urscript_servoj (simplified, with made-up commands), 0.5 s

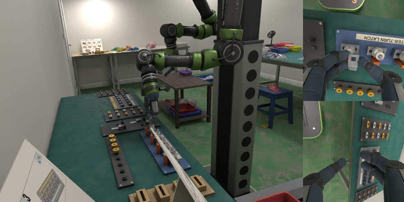R joints -10 -46 143 0 -108 2, 224 -198 189, 47 7 -88, 87 12 48, 26, tips 0 -22 145, 12 21 147, -12 21 147. L joints -17 -3 97 -37 -103 -80, 430 177 89, -1 -5 -100, 2 100 -5, 14, tips 0 16 145, 12 -16 147, -12 -16 147. Torso joints 771. Base. Camera 706 1007 450, -30 -90 -31, -94 33 -6
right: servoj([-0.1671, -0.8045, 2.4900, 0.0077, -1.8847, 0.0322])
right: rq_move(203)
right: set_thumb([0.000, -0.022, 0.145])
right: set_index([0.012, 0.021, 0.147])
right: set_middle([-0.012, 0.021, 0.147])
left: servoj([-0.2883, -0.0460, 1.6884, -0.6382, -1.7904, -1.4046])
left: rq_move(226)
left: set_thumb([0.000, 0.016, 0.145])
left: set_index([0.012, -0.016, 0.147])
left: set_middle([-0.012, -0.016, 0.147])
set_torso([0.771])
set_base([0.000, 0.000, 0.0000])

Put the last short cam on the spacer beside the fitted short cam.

right: set_index([0.012, 0.020, 0.147])
left: servoj([0.0571, -0.0599, 1.6859, -0.6565, -1.5712, -1.6614])
left: rq_move(255)
left: set_thumb([0.000, 0.005, 0.141])
left: set_index([0.012, -0.006, 0.144])
left: set_middle([-0.012, -0.007, 0.144])
set_base([0.000, 0.000, -0.0001])
